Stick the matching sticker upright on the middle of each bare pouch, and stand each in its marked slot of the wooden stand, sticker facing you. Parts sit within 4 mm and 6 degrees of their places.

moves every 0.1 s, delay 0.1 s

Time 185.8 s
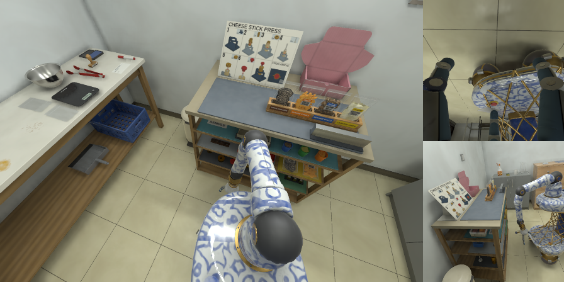C555 R526772330489595470565484425142t500418647i571541647m431542646e540631343

R495484520
R496484519
R497487515
R498491512
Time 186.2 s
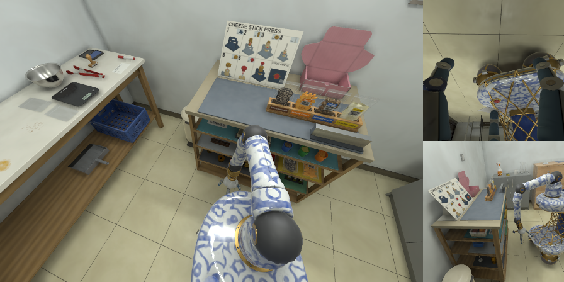C555 R524766338489595470565484425142t500418647i571541647m431542646e539626344

R498495506
hold
hold
hold
Rm505496501
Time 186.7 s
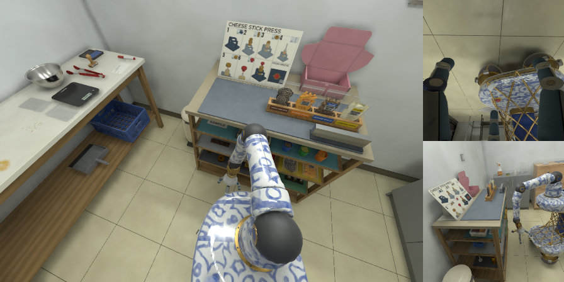C555 R524765339489595470565484425142t500418647i571541647m431542646e539625344

Rm506495502
hold
Rm503498501
hold
